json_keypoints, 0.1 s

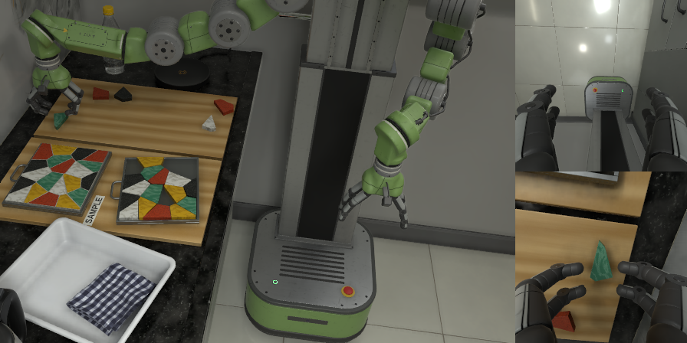R 146 -790 41, 0 1 -100, 15 -99 0, 43, tips 18 -30 130, 18 29 130, -18 29 131, -18 -30 131. L 381 76 26, 0 0 -100, 0 -100 0, 126, tips 18 74 147, 18 -74 147, -18 -74 147, -18 74 147. Base. Camera 1355 -162 978, -75 -4 -66, -11 99 7
{"right": {"points": [145.2, -790.5, 161.0, 140.9, -758.7, 41.1, 150.3, -821.0, 40.8], "thumb": [18.0, -29.7, 130.4], "index": [18.4, 29.4, 130.4], "middle": [-18.4, 29.0, 130.6], "ring": [-18.4, -29.6, 131.0]}, "left": {"points": [380.7, 76.3, 146.1, 380.6, 3.4, 26.0, 380.6, 149.5, 26.2], "thumb": [18.4, 74.0, 146.6], "index": [18.4, -74.1, 146.5], "middle": [-18.4, -74.1, 146.5], "ring": [-18.4, 74.1, 146.5]}, "base": [0.0, 0.0, 0.000]}

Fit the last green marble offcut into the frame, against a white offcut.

{"right": {"points": [145.4, -789.6, 160.3, 141.0, -758.2, 40.4, 150.5, -820.4, 40.2], "index": [18.4, 29.5, 130.3], "middle": [-18.4, 29.7, 130.5], "ring": [-18.4, -29.7, 130.9]}, "left": {"points": [380.5, 76.3, 146.2, 380.4, 3.4, 26.1, 380.4, 149.5, 26.3]}, "base": [0.2, 0.0, 0.000]}
